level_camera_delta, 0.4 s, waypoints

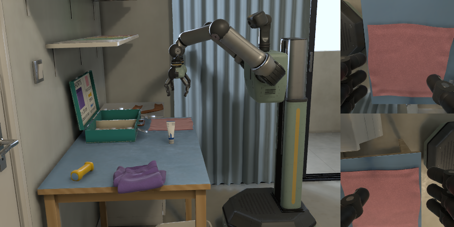R 49 380 2197, 1 100 0, 100 -1 0, 72, tips 0 -45 145, 23 45 147, 0 45 146, -23 45 147. L 27 370 1967, 0 100 -1, -100 0 6, 76, tips 0 47 145, 23 -46 147, 0 -46 147, -23 -46 147. Base. Camera 1352, -1 24 97, 100 3 0

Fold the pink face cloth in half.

R511525472500500500493t500503500i500495500m500495500r500495500 L517531492500496500492t500496499i500504500m500504500r500504500 B500500500
